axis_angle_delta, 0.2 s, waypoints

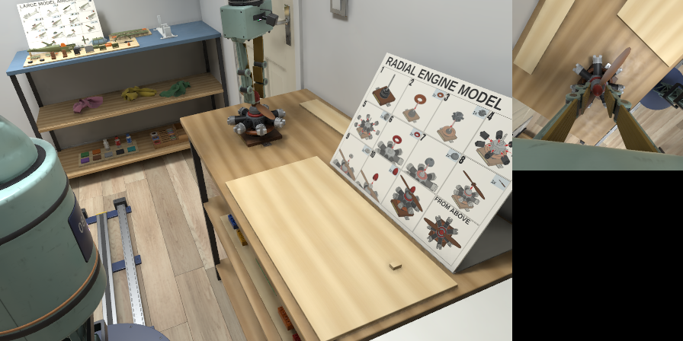R 645 262 940, 0 0 -100, -86 -52 0, 36. Camera 292 -753 1353, 26 80 -53, 93 -36 -9

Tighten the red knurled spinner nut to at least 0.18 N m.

position: 0.0 0.0 0.0; rotation: -0.09 -0.04 -1.00 0.1; gripper: 2.3
